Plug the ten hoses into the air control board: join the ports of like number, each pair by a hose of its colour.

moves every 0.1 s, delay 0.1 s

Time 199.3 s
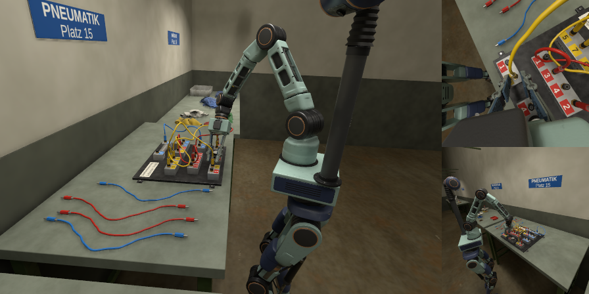C523 R500622508484586451405500532028e553492510

R502487507
R503475512500501498500
R505465515500502496500
R509457514502505491500
R515456509503508485500
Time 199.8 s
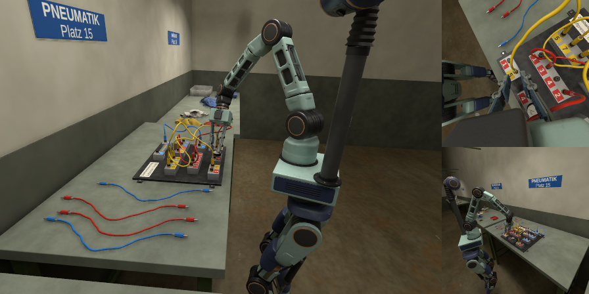C523 R502610513487587452406504534028e557489505

R525462500505511480500
R532471491507512477500
R530481481508513476500
R522488472509514475500
R504495463510514476500
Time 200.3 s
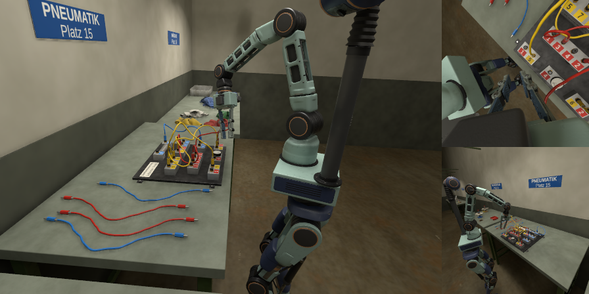C523 R516593509512592463424533556028e564481490

R486498457511514477500
R473500454512513478500
R467502451513513479500
R466502451513513480500
R467503452514513481500
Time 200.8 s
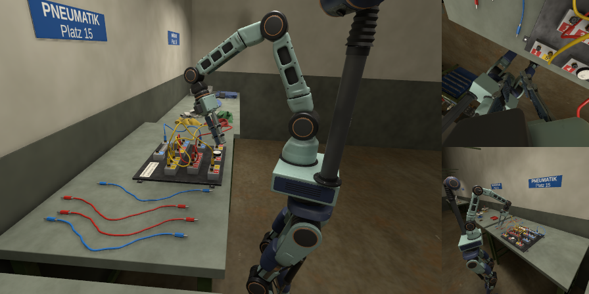C523 R504592485543587476458543580028e550485485

R469509456515513482500
R473517460516512482500
R478530469517511482500
R483541476518511483500
R488549484518510485500
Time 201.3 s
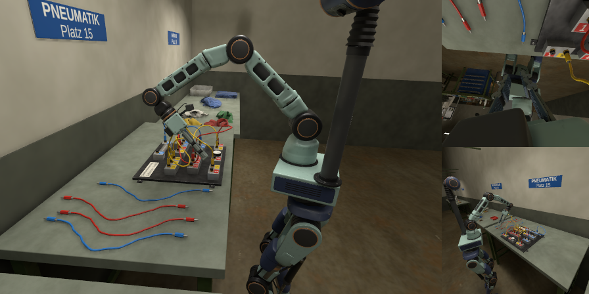C523 R489602464568572488491525596028e520505476

R492552490517509486500
R494548495514507489500
R495539499509504493500
R498527507505502497500
R500519514
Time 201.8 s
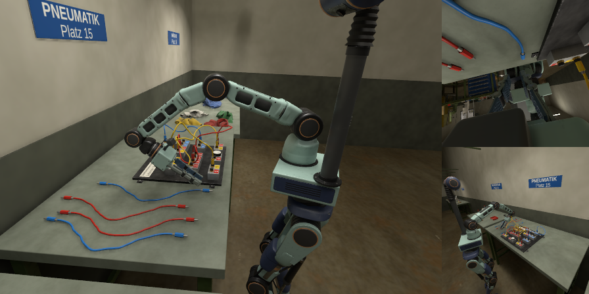C523 R485627461582557496506500600028e500538468

R500512518
R500508518
R500505513
R501503508
R501501504
